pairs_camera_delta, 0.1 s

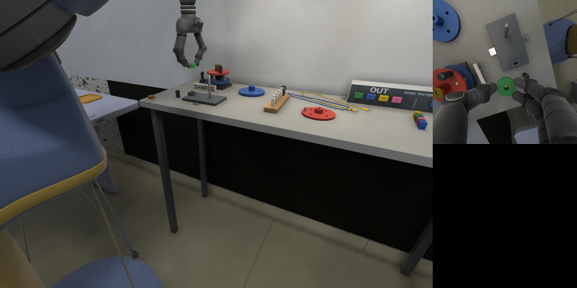R -107 -354 969, 1 87 49, -81 30 -51, 30, tips 0 -27 176, 15 26 178, -15 26 178. Base. Camera 1152, -2 -87 -48

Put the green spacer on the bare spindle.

position x=+14 y=+10 z=-17 rotation rx=-0.6 ry=-10.0 rz=-5.7 grip=-15 thumb thumb_x=+0 thumb_y=+11 thumb_z=-3 index index_x=+0 index_y=-8 index_z=-2 middle middle_x=+0 middle_y=-8 middle_z=-3 | base forward=+0 left=+0 turn_left=+0.0
